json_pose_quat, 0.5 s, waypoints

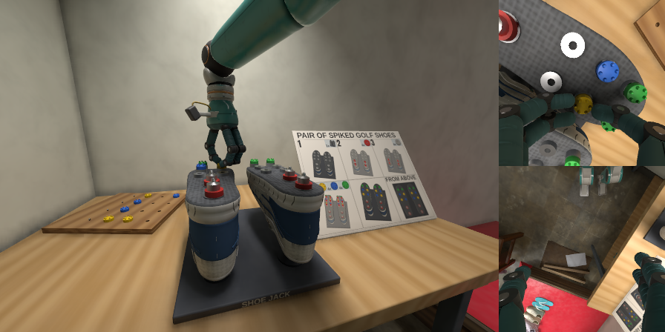R 412 -152 347, 0 0 -100, 1 100 0, 126, tips 0 -75 146, 12 74 147, -12 74 147. L 402 396 181, 0 0 -100, 0 100 0, 17, tips 0 19 130, 12 -16 131, -12 -14 131. Base. Head 46 11. Camera 171 67 257, 68 70 -19, 72 -70 0
{"right": {"position": [0.412, -0.152, 0.347], "rotation": [0.000, -0.003, -1.000, -0.001], "gripper": 0.126, "thumb": [0.000, -0.075, 0.146], "index": [0.012, 0.074, 0.147], "middle": [-0.012, 0.074, 0.147]}, "left": {"position": [0.402, 0.396, 0.181], "rotation": [0.001, -0.002, -1.000, 0.000], "gripper": 0.017, "thumb": [0.000, 0.019, 0.130], "index": [0.012, -0.016, 0.131], "middle": [-0.012, -0.014, 0.131]}, "base": [0.000, 0.000, 0.000], "head": [0.798, 0.193]}

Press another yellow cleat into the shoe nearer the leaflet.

{"right": {"position": [0.412, -0.151, 0.347]}, "left": {"position": [0.401, 0.396, 0.180], "rotation": [0.002, -0.002, -1.000, 0.000], "gripper": 0.028, "thumb": [0.000, 0.023, 0.129], "index": [0.012, -0.021, 0.130], "middle": [-0.012, -0.022, 0.131]}}
